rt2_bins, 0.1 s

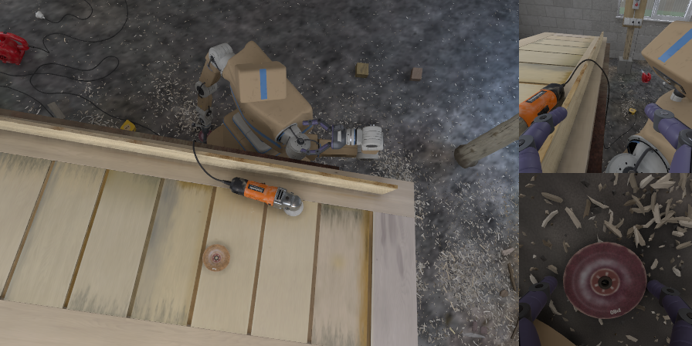R 166 -329 15, 2 -2 -100, -67 -74 1, 106, tips 0 -65 146, 0 58 147. L 131 317 999, 69 -66 -30, -66 -74 11, 92, tips 0 55 146, 0 -54 147. Camera 747 646 2216, -30 -24 -93, -79 60 10

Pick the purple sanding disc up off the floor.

0 128 128 128 128 128 128 28 128 129 128 128 128 128 128 128 128 128 128 128 69 128 128 128 128 128 128
